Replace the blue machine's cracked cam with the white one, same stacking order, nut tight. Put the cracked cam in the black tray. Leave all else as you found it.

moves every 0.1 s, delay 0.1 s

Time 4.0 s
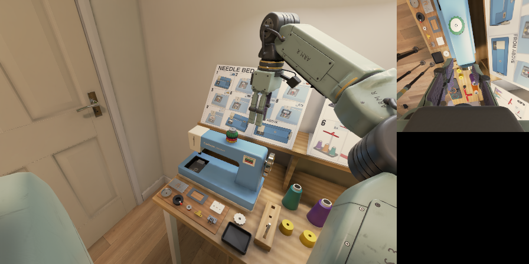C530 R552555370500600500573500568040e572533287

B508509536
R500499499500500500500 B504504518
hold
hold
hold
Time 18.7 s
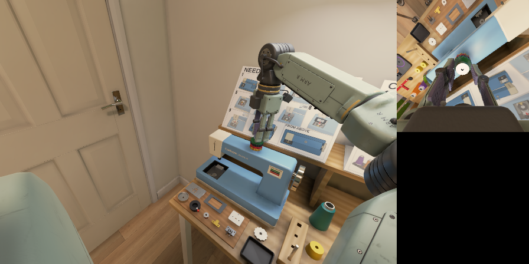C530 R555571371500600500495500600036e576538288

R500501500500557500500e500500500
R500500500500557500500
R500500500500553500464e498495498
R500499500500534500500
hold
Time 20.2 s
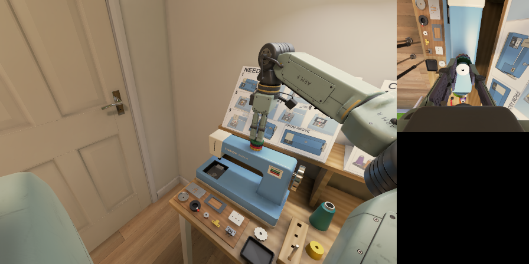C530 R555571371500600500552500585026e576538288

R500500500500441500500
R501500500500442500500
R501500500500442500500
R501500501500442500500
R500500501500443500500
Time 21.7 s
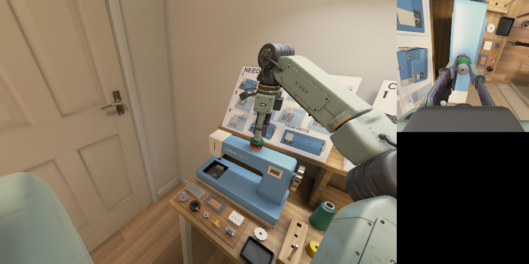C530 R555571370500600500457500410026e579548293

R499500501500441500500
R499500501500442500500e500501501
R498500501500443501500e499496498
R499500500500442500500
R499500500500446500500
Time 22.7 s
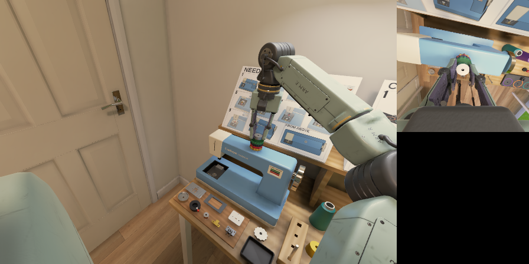C530 R555571371500600501587500450026e579549293

hold
hold
hold
R500500500500513500500
R500500500500536500500
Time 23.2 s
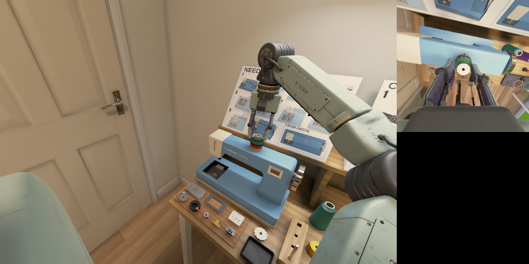C530 R555571371500600501586500449036e579549293

R500500500500552500500
R500500500500557501500
R500500500500557501500
R500500500500558500500
R500500499500557500500
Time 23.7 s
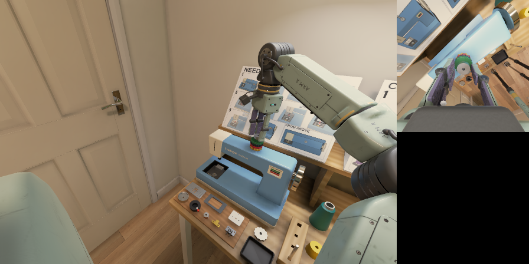C530 R555571371500600500505500400036e578545291

R500500499500557500500
R501500500500557500500
R500499501500557500500
R500500500500558500500
R500500499500558500500e499496497
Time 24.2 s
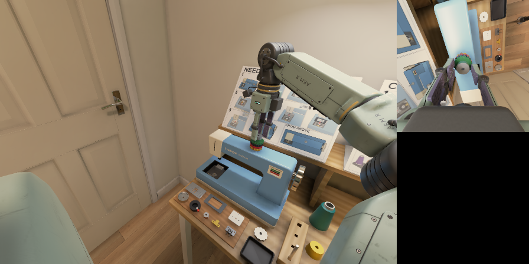C530 R555571371500600499414500449036e576539289

R500500500501557500500
R500500500500557500500e501502500
R500499500500557500500
R500500501500557500500e501502501
R500500500500557500500e501502501
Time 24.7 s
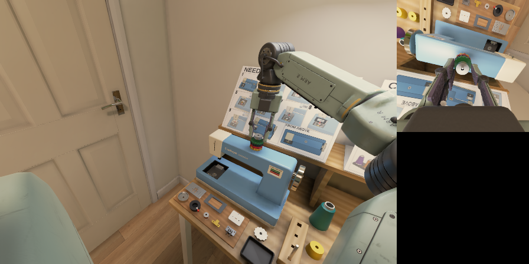C530 R555570371500600500415500552036e576537287

R500501500500557500500e500500500
R500500500500558500500e500500500
R499499500500558500500
R500500500500557500500e500501501
R500500500500558500500
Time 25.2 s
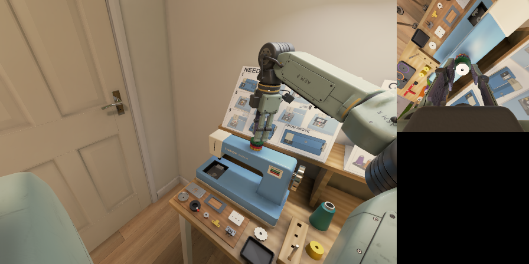C530 R555570371500600500505500600036e576537287

R500501500500558500500
R500500499500558500500e496489495
R500499499500545500464
R501500500500523500500
hold
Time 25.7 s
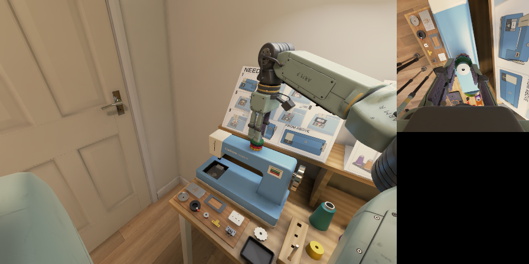C530 R555571371500600500584500555033e574534286

hold
hold
hold
hold
hold
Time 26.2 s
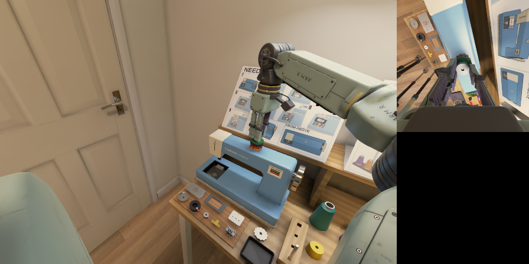C530 R555571371500600500584500554026e574534286

R500500500500487500500
R499500500500464500500
R499499500500447500500
R500499500500443500500
R500499500500443500500
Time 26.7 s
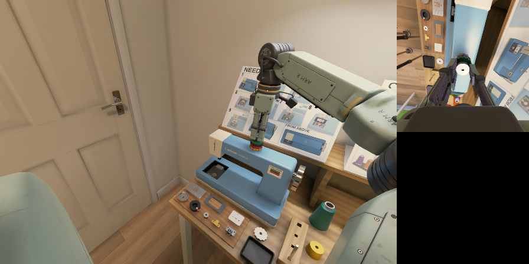C530 R555571371500600500543500590026e576537287

R500499500500442500500
R500499500500443500500
R500499500500441500500
R500499500500443500500
R500499501500442500500
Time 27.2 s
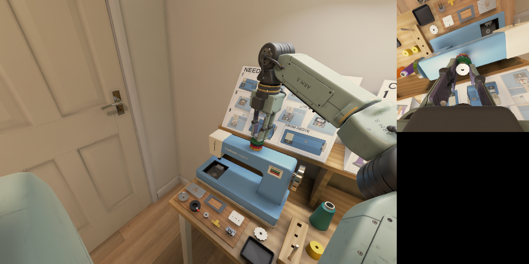C530 R555571371500600500440500580026e578543290

R500499501500441500500
R500499501500442500500e501512507
R500499501500443500500
R500499501500441500500e499499501
R500499501501442500500
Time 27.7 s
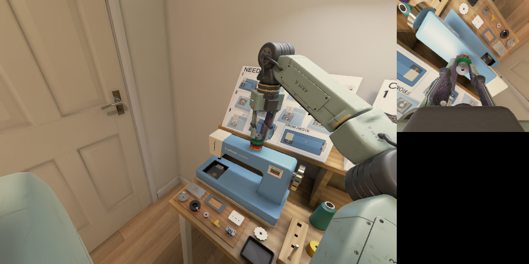C530 R555570371500600499401500484026e579548293

R500499501501442500500
R500499501500443500500e499496498
R499499501500443500500
R499499501500442500500
R499499501500443501500e499497499
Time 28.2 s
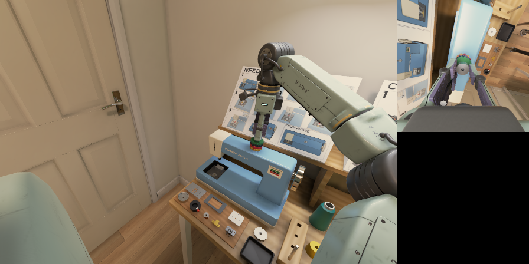C530 R555571371501600500468500405026e579547292

R499499501500443501500
R499499501500442500500
R499499501500442500500e499497499
R499499500500442500500
R499499500500455500500
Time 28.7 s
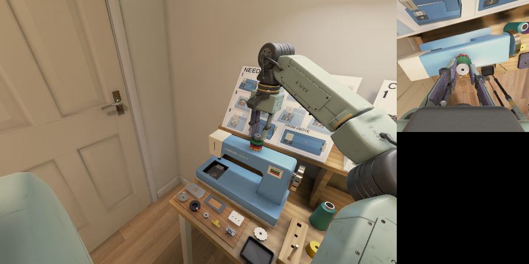C530 R555571371500600500568500427026e579548292

R499499500500478500500
hold
hold
R499499500500500500510
hold
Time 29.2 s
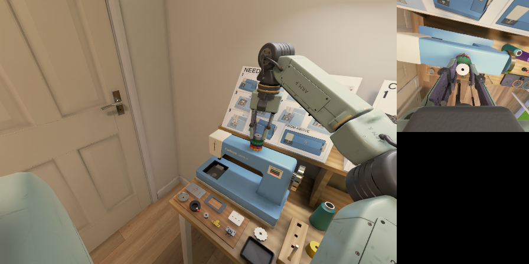C530 R555571371500600500587500451026e579548293

hold
hold
R501501500500504500500
R500501500500524500500e499494496
R500500500500546500500
